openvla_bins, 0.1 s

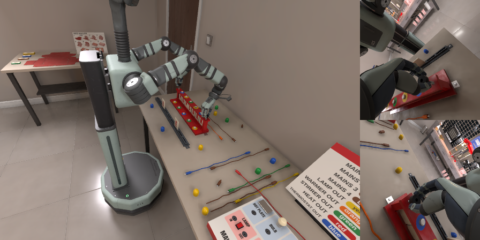R 166 -28 1025, -7 80 60, -75 35 -56, 20, tips 13 20 105, 20 52 105, 5 52 106, -8 36 47. L -8 -291 1329, -6 81 58, 75 -35 56, 18, tips 15 -21 105, 20 -50 106, 6 -54 105, -9 -36 47. Base. Camera 714, 7 -80 -60

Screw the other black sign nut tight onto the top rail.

128 128 128 128 128 128 15 128 128 128 128 128 128 128 128 128 128 128 128 127 130 130 128 128 128 10 128 128 128 128 128 128 128 128 128 128 128 128 128 128 128
